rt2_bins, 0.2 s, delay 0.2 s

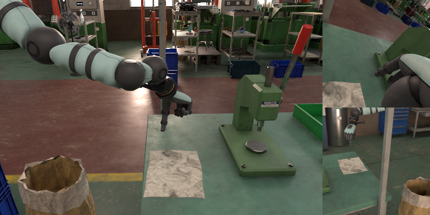R 619 -40 1029, 0 0 -100, 65 76 1, 72, tips 15 -12 123, 26 105 125, 5 43 74, -11 40 66, -27 38 60. Base. Camera 569 -749 1409, 1 91 -42, 100 -1 -1

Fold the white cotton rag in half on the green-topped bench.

0 129 128 114 128 128 128 65 128 128 128 128 128 128 128 128 128 128 128 128 128 128 128 128 128 128
